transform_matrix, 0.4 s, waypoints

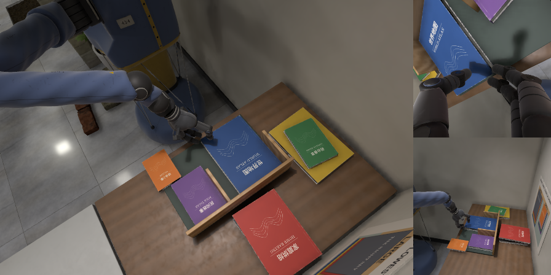R 725 -58 72, 33 33 -89, -63 -62 -46, 39, tips 0 -35 177, 15 30 177, -15 23 176. Base. Camera 1158 -209 992, -41 16 -90, 55 83 -10
matrix: 0.704 -0.630 0.328 0.725 -0.710 -0.624 0.325 -0.058 -0.001 -0.462 -0.887 0.072; gripper: 0.039; thumb: 0.000 -0.035 0.177; index: 0.015 0.030 0.177; middle: -0.015 0.023 0.176
base: 0.000 0.000 0.000

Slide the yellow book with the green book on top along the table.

matrix: 0.703 -0.631 0.328 0.722 -0.711 -0.622 0.328 -0.062 -0.003 -0.464 -0.886 0.089; gripper: 0.045; index: 0.015 0.033 0.178; middle: -0.015 0.033 0.178
base: -0.001 0.000 0.000
